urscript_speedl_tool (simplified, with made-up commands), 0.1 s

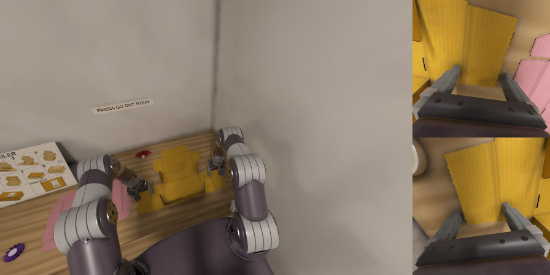R 66 848 505, -4 100 -1, -95 -4 -32, 94. L -386 849 353, 4 100 1, -95 4 -31, 94. Base. Camera 863, 0 71 71, 100 0 0

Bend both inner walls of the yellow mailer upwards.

right: speedl(in_tool([-0.005, 0.037, -0.007, -0.03, -0.02, -0.01]), a=5)
right: rq_move(1)
left: speedl(in_tool([-0.005, -0.035, -0.015, 0.00, 0.00, 0.00]), a=5)
left: rq_move(0)
set_base([0.000, 0.000, 0.00])
